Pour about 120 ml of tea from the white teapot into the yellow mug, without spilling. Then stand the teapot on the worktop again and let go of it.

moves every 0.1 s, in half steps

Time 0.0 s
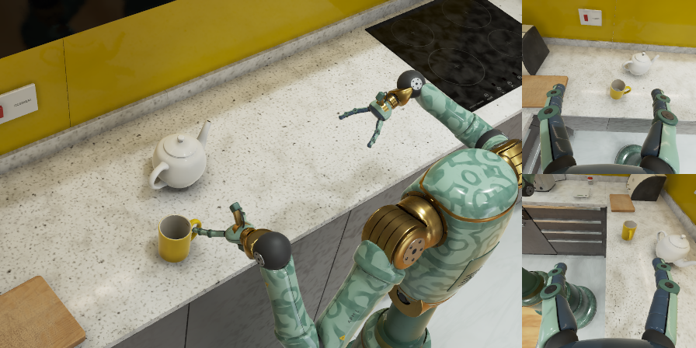C547 R596796565428544446437491577083t500451596i500549597e681801565 L517780477445544571579500562083t500550596i500451597e568814426

R503498499 L503498499
R503502499 L503502499
R501508498e498510499 L502508497e499510502
R502518497e497522501 L502518497e497520501
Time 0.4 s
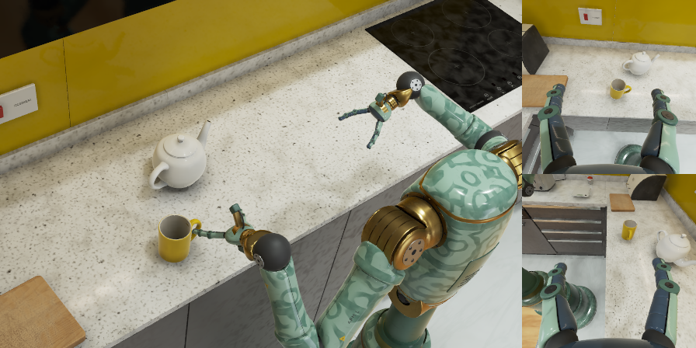C547 R596798565428544446437491577083t500451596i500549597e681802565 L517782477445544571579500562083t500550596i500451597e569815427

R504528498e499530502 L501526498e497528501
R503536499e500536500 L503534499e499536502
R501542498e498542499 L503542499e503542502
R501550498e499546497 L503550499e510548503
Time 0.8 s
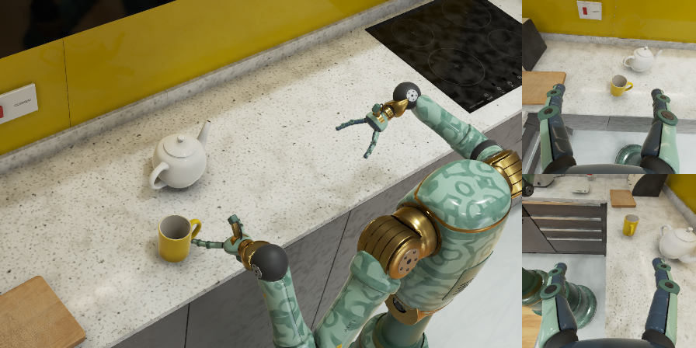C547 R596807565428544446437491577083t500450596i500549597e681810565 L517791477445544571579500562083t500550596i500451597e569823427

R503544499e498544499 L501546498e505544503
R503538499e499540502 L501538498e499540502
R501538498e499540502 L501536498e497538501
R501538498e499540502 L504538498e500540500
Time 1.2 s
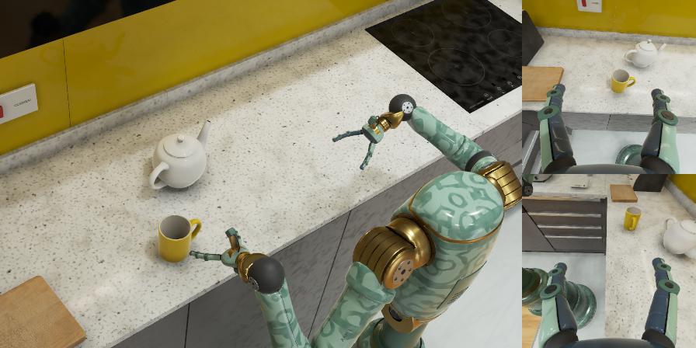C547 R596816565428544446437491577083t500450596i500549597e681819565 L516800477445544571579500562083t500550596i500451597e570832427

R503536499e499540502 L504538498e497540501
R503538499e499542502 L503538499e497540501
R501540498e499542502 L501540498e499540502
R502540497e499542502 L501540498e499540502
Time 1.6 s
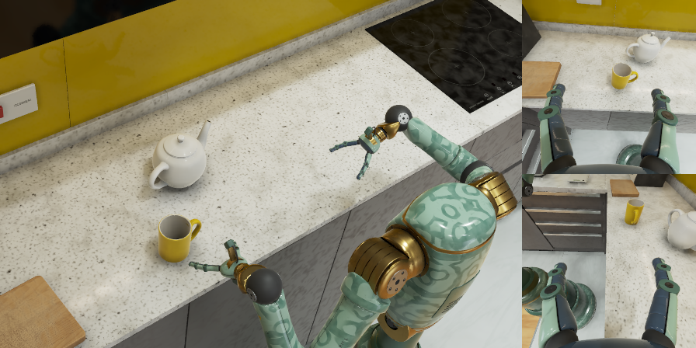C547 R596825565428544446437491577083t500450596i500549597e681828565 L517809477445544571579500562083t500550596i500451597e570841428

R504540498e499542502 L501540498e499540502
R503538499e499542502 L503538499e497540501
R501540498e498542503 L503540499e499540502
R501542498e499542502 L501542498e499542502
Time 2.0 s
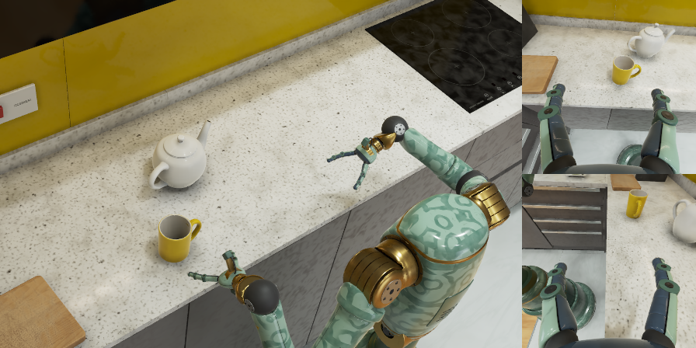C547 R596834565428544446437491577083t500450596i500549597e681837565 L517819477445544571579500562083t500550596i500451597e570851428

R503540499e499542502 L501540498e499542502
R503540499e499542502 L502540497e499540502
R501540498e499542502 L504538498e499540502
R501538498e498542503 L503538499e497538501
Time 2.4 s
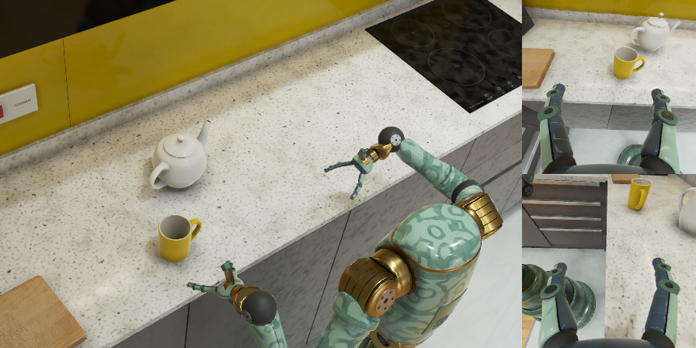C547 R596844565428544446437491577083t500450596i500549597e681847566 L517828477445544571579500562083t500550596i500451597e570860428

R501538498e498542503 L501538498e497540501
R501540498e499542502 L501540498e499540502
R503536499e499540502 L503538499e497538501
R503538499e499540502 L503538499e498540499
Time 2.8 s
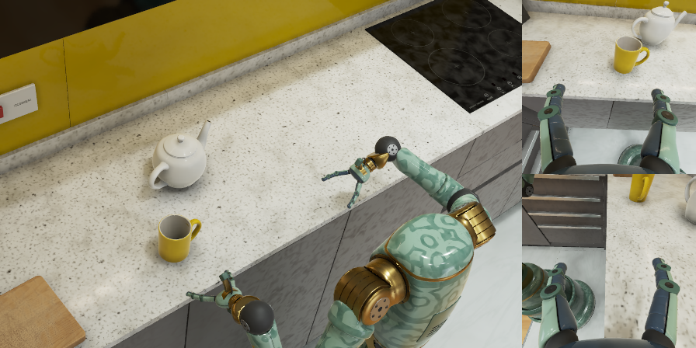C547 R596852565428544446437491577083t500450596i500549597e681856566 L517837477445544571579500562083t500550596i500451597e570869428

R501536498e498540503 L501536498e496538500
R501530498e497538505 L502530497e491534499
R501520498e499530506 L502520497e489526498
R504510498e500516504 L503510499e494514499
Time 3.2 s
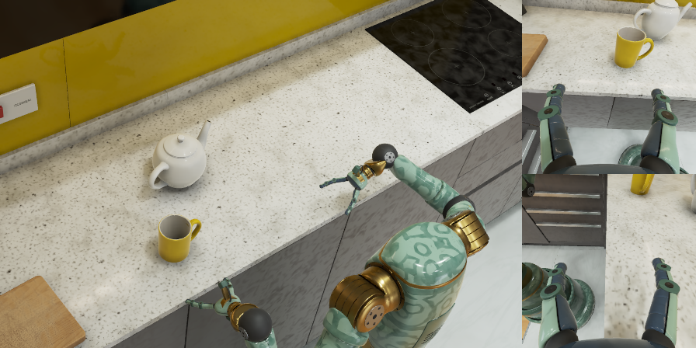C547 R596858565428544446437491577083t500450596i500549597e681864567 L517843477445544571579500562083t500550596i500451597e568876428

hold
hold
hold
hold
L497500505t500493500i500510500
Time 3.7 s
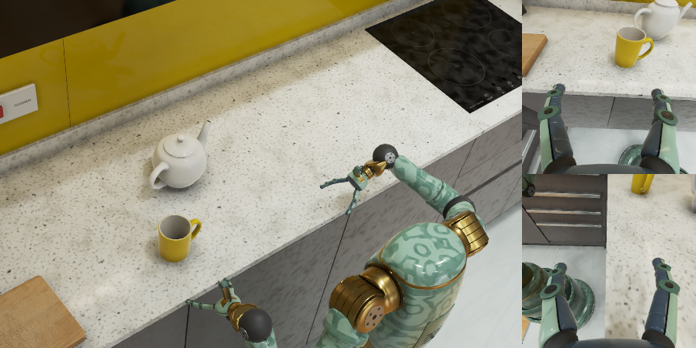C547 R596858565428544446437491577083t500450596i500549597e681864567 L517843477445544571579500562083t500550596i500451597e568877428

R501500498 L494500515500502500500t500488500i500512500
L488502528498504499500t500489500i500511500
L482502543498504499500t500491499i500510499
L474500561498506499500t500493500i500504500
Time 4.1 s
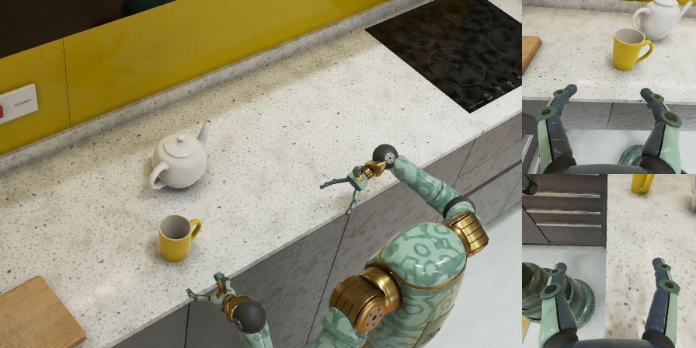C547 R596859565428544446437491577083t500450596i500549597e681864567 L514843484447545571580500560062t500537597i500464597e564875429

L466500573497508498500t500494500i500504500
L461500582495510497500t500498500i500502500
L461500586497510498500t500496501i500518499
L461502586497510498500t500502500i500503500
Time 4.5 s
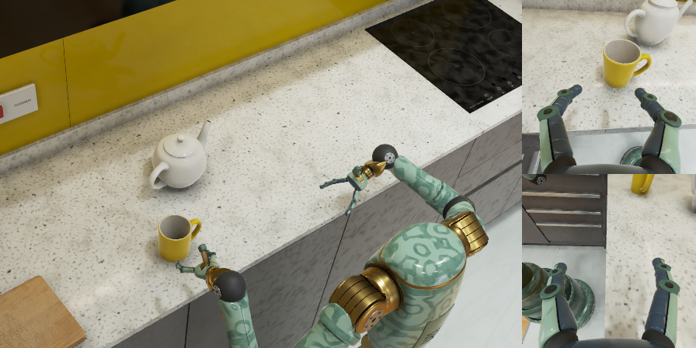C547 R596859565428544446437491577083t500450596i500549597e681864567 L505843502453548574584500554051t500532597i500470597e551867433

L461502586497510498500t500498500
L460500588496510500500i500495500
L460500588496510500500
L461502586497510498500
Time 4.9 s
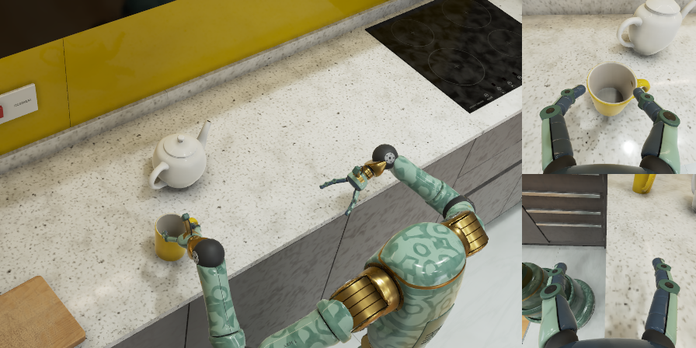C547 R596859565428544446437491577083t500450596i500549597e681864567 L496844521459552575588501548048t500530597i500471597e538858443

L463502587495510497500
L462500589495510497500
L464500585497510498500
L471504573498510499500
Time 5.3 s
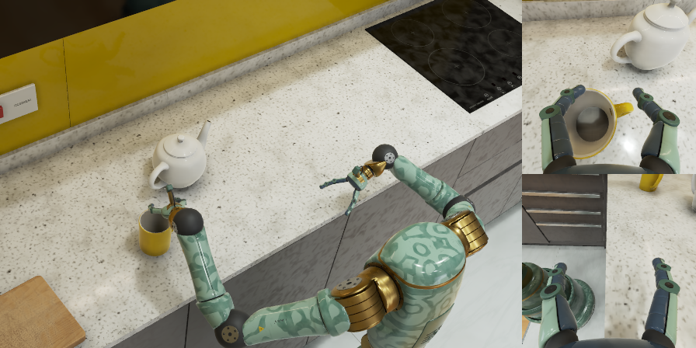C547 R596859565428544446437491577083t500450596i500549597e681864567 L487845541466555576591500541048t500530597i500471597e533854464

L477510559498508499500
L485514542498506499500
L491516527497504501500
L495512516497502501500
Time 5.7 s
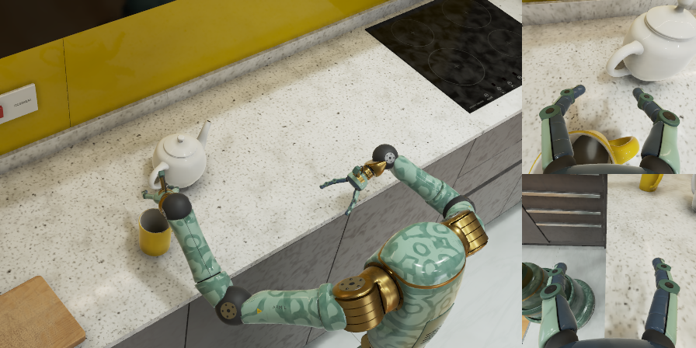C547 R596859565428544446437491577083t500450596i500549597e681864567 L483848551470557577593500536048t500530597i500471597e533851475

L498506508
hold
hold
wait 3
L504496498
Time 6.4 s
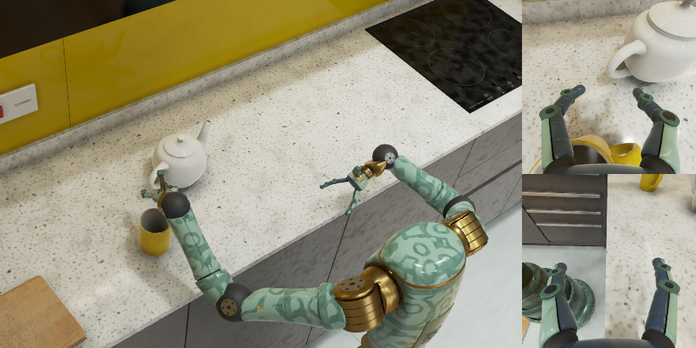C547 R596859565428544446437491577083t500450596i500549597e681864567 L482849552470557576593501536048t500530597i500471597e533851476

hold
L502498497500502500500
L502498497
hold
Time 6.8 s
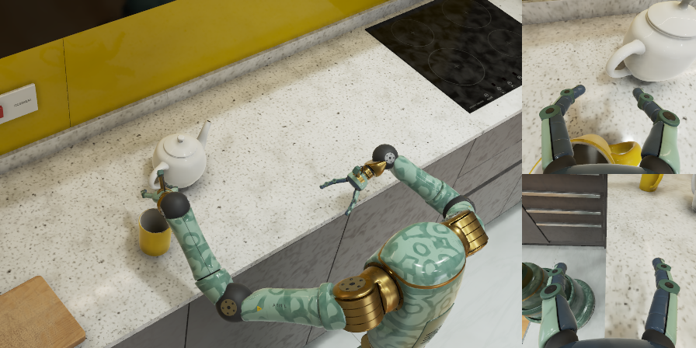C547 R596859565428544446437491577083t500450596i500549597e681864567 L482849552471557577594500535048t500530597i500471597e533851476

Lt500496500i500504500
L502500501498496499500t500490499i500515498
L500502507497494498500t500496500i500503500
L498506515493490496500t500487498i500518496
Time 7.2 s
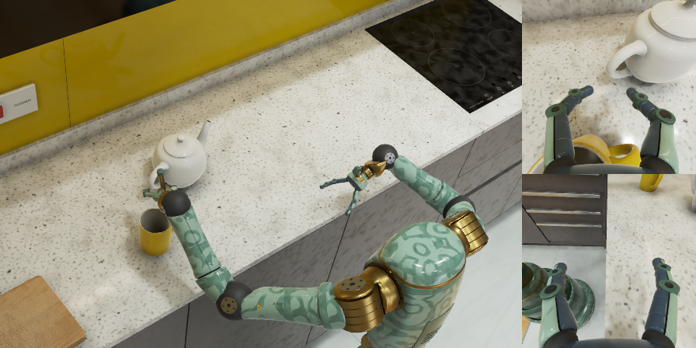C547 R596859565428544446437491577083t500450596i500549597e681864567 L482850553469559574592500538033t500523596i500479596e533850477

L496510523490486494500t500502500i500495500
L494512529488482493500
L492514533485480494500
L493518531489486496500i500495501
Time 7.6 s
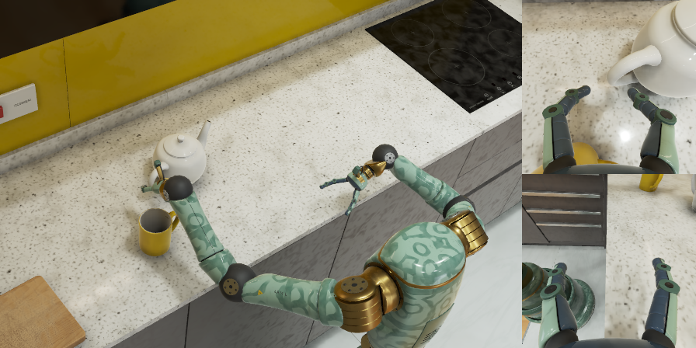C547 R596859565428544446437491577083t500450596i500549597e681864567 L480853560463568564587500550038t500524596i500476596e534846486

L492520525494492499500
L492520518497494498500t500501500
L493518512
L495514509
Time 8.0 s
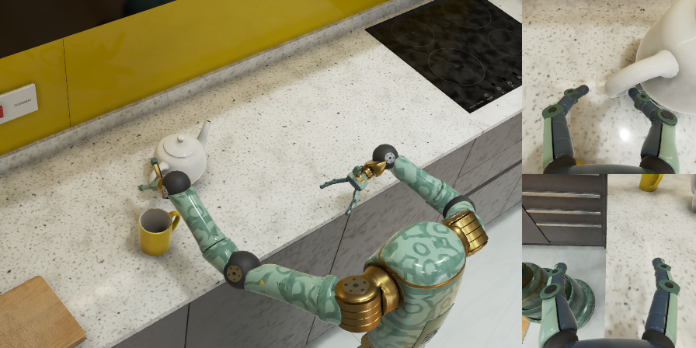C547 R596859565428544446437491577083t500450596i500549597e681864567 L478858565462570561585500553040t500525596i500474597e536843492

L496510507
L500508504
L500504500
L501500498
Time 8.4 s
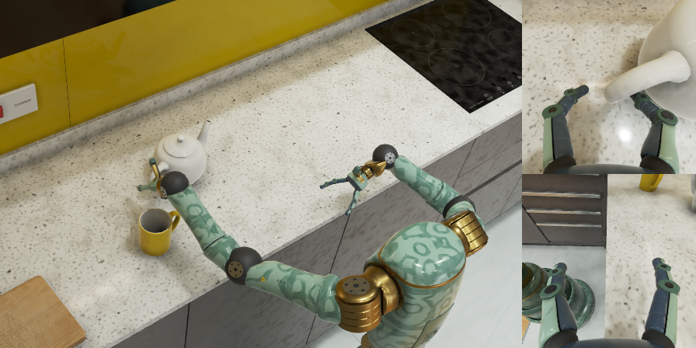C547 R596859565428544446437491577083t500450596i500549597e681864567 L477860566462570561585500553040t500525596i500474597e537842495

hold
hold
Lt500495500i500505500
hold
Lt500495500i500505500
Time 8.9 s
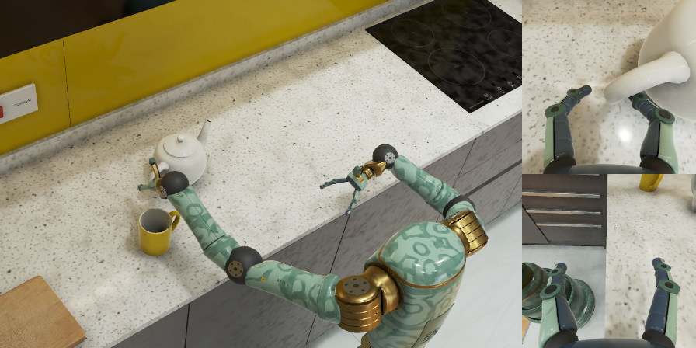C547 R596859565428544446437491577083t500450596i500549597e681864567 L477859566462570561585500553033t500521596i500478597e537842495

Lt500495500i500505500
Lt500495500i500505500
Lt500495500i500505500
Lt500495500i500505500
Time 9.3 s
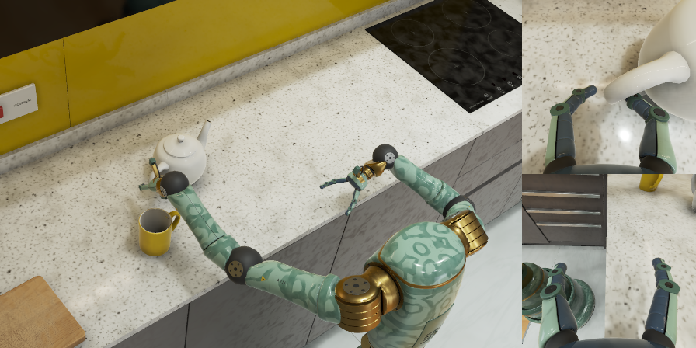C547 R596859565428544446437491577083t500450596i500549597e681864567 L477859566462570561585500553022t500516596i500483597e537842495

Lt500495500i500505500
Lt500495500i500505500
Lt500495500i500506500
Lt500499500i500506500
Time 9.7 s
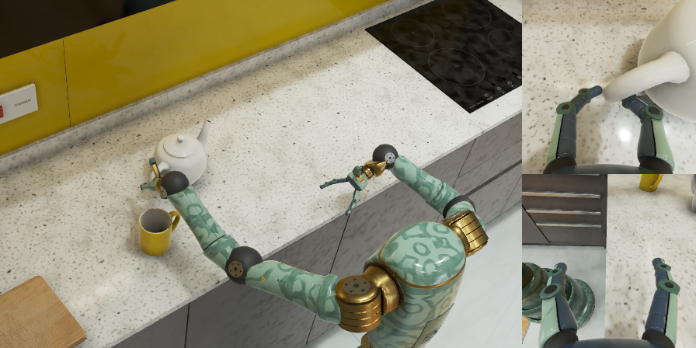C547 R596859565428544446437491577083t500450596i500549597e681864567 L477859566462570561585500553011t500511597i500489597e537842495

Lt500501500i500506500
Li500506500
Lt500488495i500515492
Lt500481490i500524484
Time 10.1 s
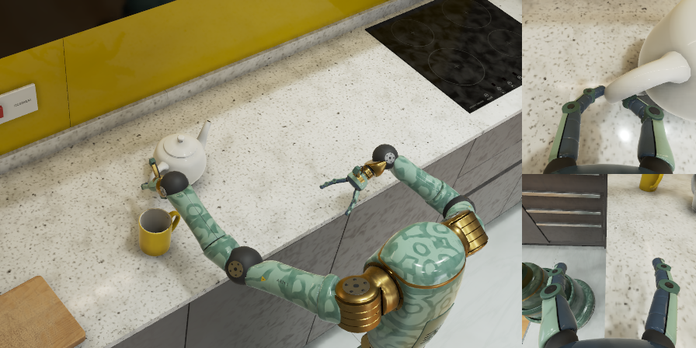C547 R596859565428544446437491577083t500450596i500549597e681864567 L477859566462570561585500553007t500511596i500493597e537842495

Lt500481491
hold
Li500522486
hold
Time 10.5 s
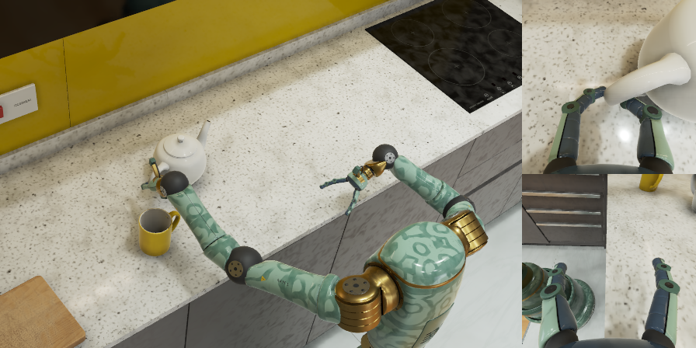C547 R596859565428544446437491577083t500450596i500549597e681864567 L477859566462570561585500553005t500509596i500493596e537842495

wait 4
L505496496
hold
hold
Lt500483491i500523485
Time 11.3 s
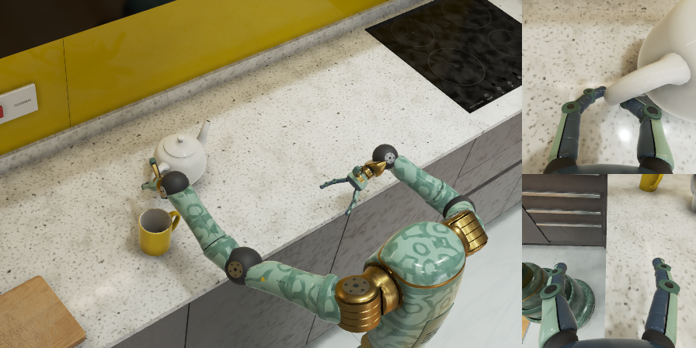C547 R596859565428544446437491577083t500450596i500549597e681864567 L477859566462570561585500553005t500509596i500493596e537842495

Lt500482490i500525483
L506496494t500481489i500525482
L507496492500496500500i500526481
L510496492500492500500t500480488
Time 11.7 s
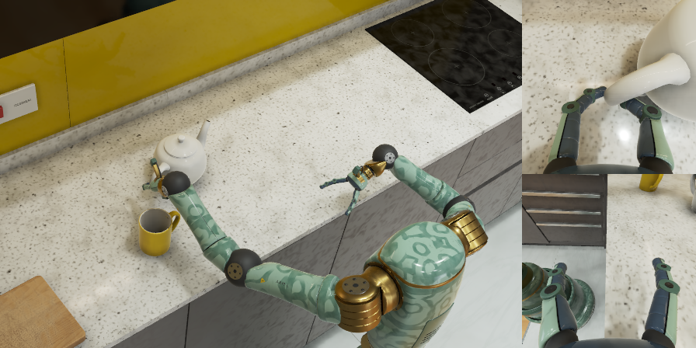C547 R596859565428544446437491577083t500450596i500549597e681864567 L478859565461570560584500555004t500509596i500494596e536843494

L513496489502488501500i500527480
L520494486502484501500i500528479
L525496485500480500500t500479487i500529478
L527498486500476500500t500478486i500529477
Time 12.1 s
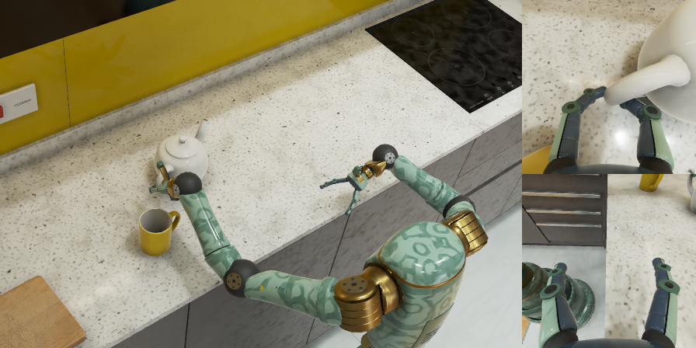C547 R596859565428544446437491577083t500450596i500549597e681864567 L482859563453569555576500566004t500508596i500494596e536848490

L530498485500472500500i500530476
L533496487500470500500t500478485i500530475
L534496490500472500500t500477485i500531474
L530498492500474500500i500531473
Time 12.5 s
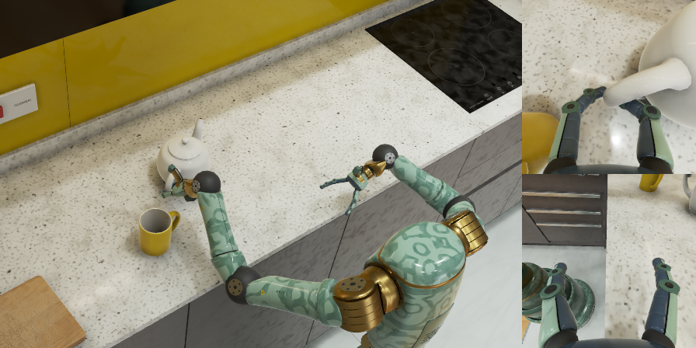C547 R596859565428544446437491577083t500450596i500549597e681864567 L488859561442569543560500580003t500507595i500494596e538853489

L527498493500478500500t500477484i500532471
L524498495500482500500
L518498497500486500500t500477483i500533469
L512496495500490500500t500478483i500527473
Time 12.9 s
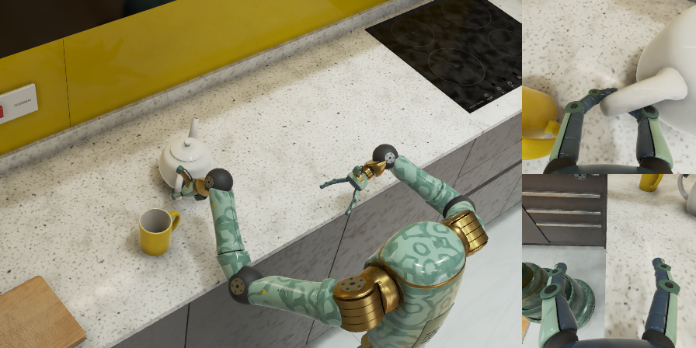C547 R596859565428544446437491577083t500450596i500549597e681864567 L492859560437569535549500587000t500504594i500500593e540855490

L509498496t500483489i500522482
L504498498500498500500t500488494i500515490
hold
Lt500487493i500516489
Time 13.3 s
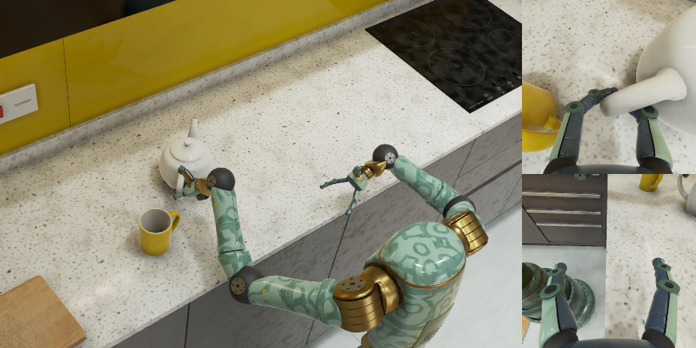C547 R596859565428544446437491577083t500450596i500549597e681864567 L493859560436569534547500588000t500505595i500499594e540855491

hold
hold
hold
L501498498
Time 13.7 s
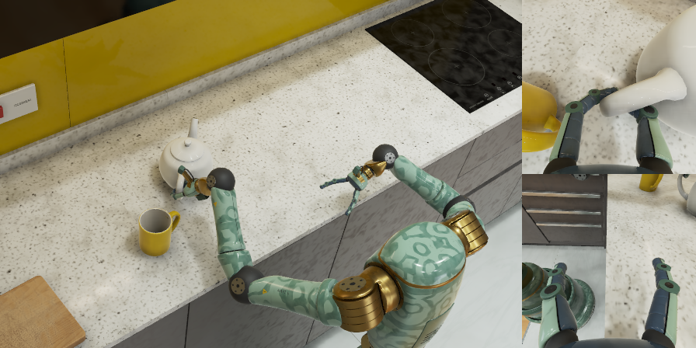C547 R596859565428544446437491577083t500450596i500549597e681864567 L493859560436569534547500588000t500505595i500499594e540855491

hold
L501498498
hold
hold
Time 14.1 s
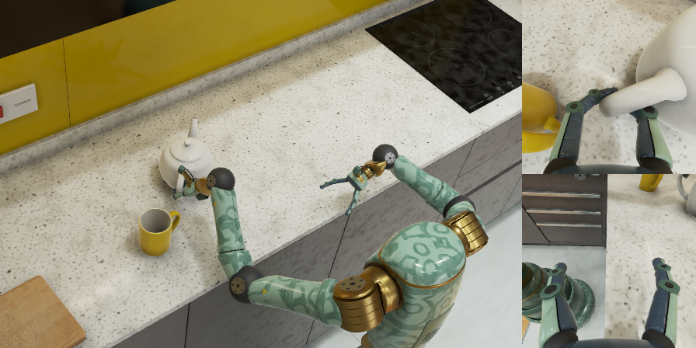C547 R596859565428544446437491577083t500450596i500549597e681864567 L493859560436569534547500588000t500505595i500499594e540855491

Lt500490494i500513492
Lt500501499i500499499
Lt500515501i500482503
Lt500520502i500476503
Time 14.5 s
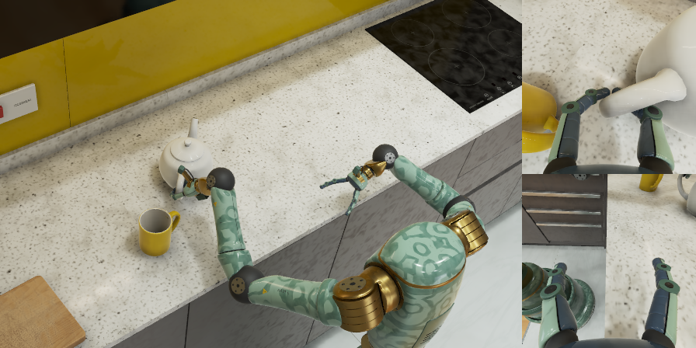C547 R596859565428544446437491577083t500450596i500549597e681864567 L493859560436569534547500588009t500512596i500492595e540855491

hold
Lt500509500
hold
hold
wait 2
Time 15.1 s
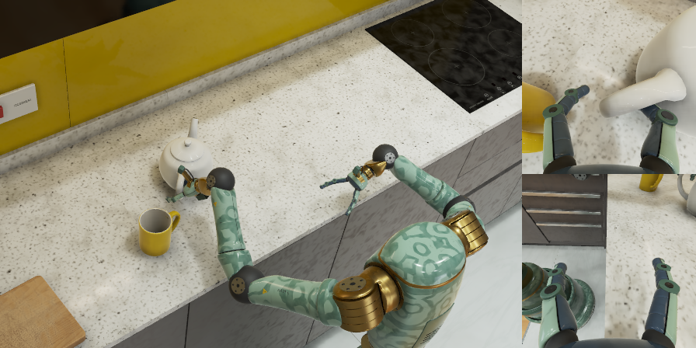C547 R596859565428544446437491577083t500450596i500549597e681864567 L493859560437569534547500588040t500525596i500475597e540855491

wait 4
L502498497
L505496496
L510494492
L515494486
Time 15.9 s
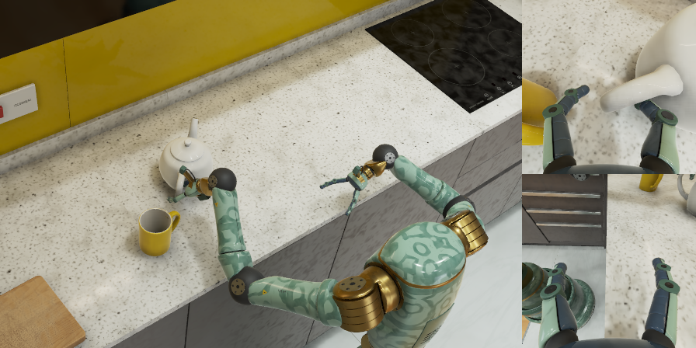C547 R596859565428544446437491577083t500450596i500549597e681864567 L494858559436569534547500588040t500525596i500475597e540856490

L522490483e495502488
L527484481
L529472482
L527458486
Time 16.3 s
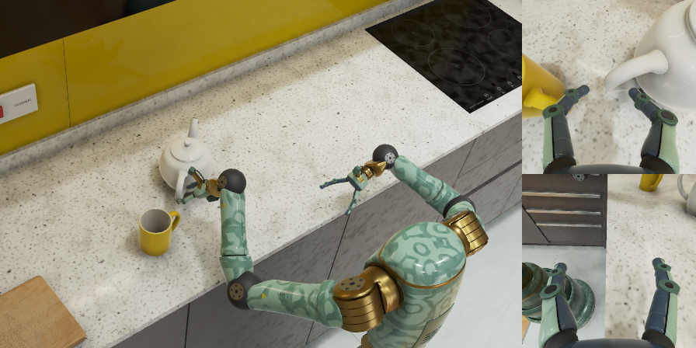C547 R596859565428544446437491577083t500450596i500549597e681864567 L500854556436569534547500588040t500525596i500475597e539856488

L523450488
L519454491
L514464492
L510474494
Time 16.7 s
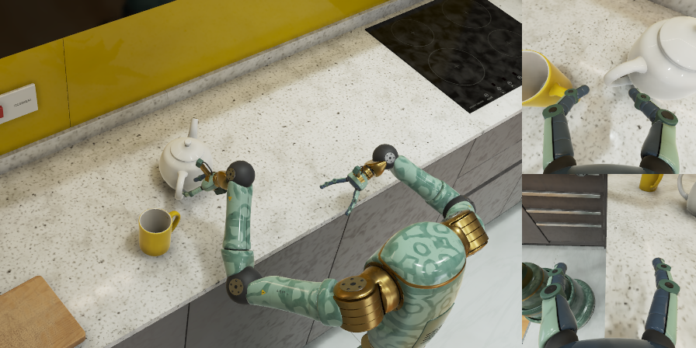C547 R596859565428544446437491577083t500450596i500549597e681864567 L503845554437569534547500588040t500525596i500475597e538853489

L506486497
hold
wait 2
L501498498497502501500
L501498498493506505500
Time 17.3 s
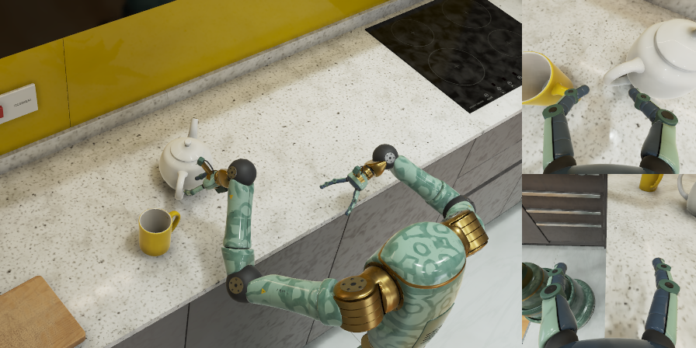C547 R596859565428544446437491577083t500450596i500549597e681864567 L504844554437569534548501588040t500525596i500475597e538852490

L503498499487512511500
L504500500480518514500
L506500501471524518500
L507500504464530523500e500496507
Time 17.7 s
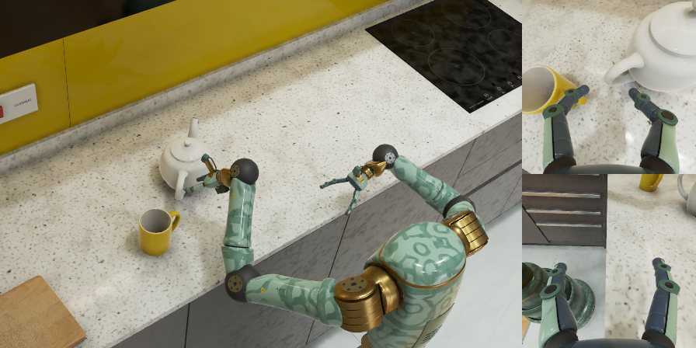C547 R596859565428544446437491577083t500450596i500549597e681864567 L504844555434568532558519579040t500525596i500475597e537851489

L509500505456536528500e504498509
L510500506450540531500e500494507
L509500505443542534500e499492506
L509502505437546537500e499492506
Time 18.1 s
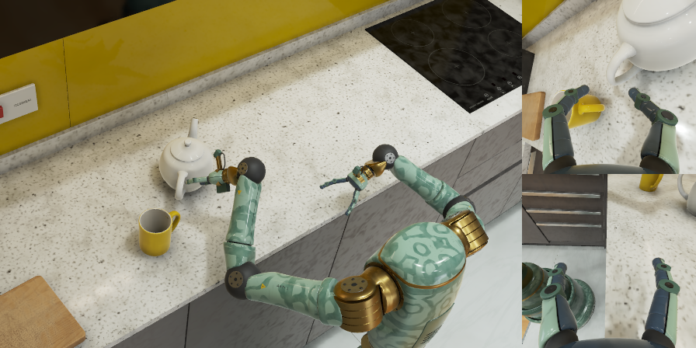C547 R596859565428544446437491577083t500450596i500549597e681864567 L506845556427563527568558545040t500525596i500475597e537850490

L510502506431548538500e499490506
L510502506424550539500e500490507
L510502506418550540500e500490507
L510502506414550540500e499490506
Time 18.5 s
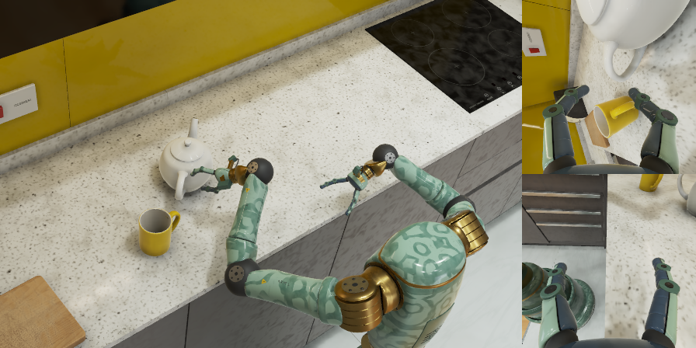C547 R596859565428544446437491577083t500450596i500549597e681864567 L508845558419554523550584479040t500525596i500475597e537848491

L510502503410548540500e499492506
L510502503409546541500e499492506
L510502503407544540500e500490504
L508502502406540538500e500490504
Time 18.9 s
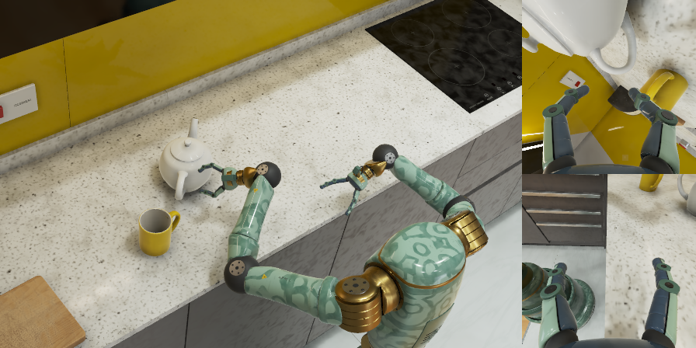C547 R596859565428544446437491577083t500450596i500549597e681864567 L510846560411541519507554416040t500525596i500475597e536846492

L509504501407536536500e499490506
L507504500409532537500e498492503
L507502500413528535500
L505502499416524532500e500492504
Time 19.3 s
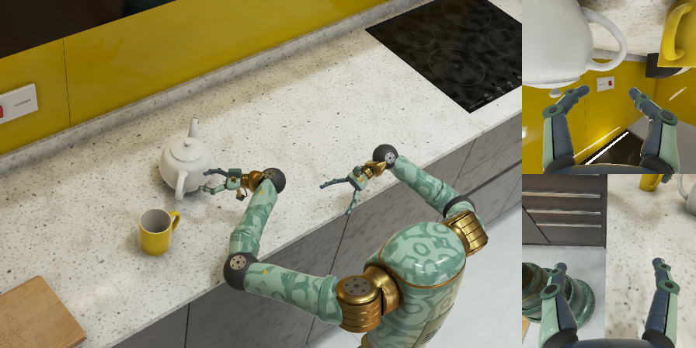C547 R596859565428544446437491577083t500450596i500549597e681864567 L511847560406528517478486403040t500525596i500475597e536844492

L505502499422520531500
L505504499428516528500e501496505
L504502498435512524500
L504502498443510522500e501496505
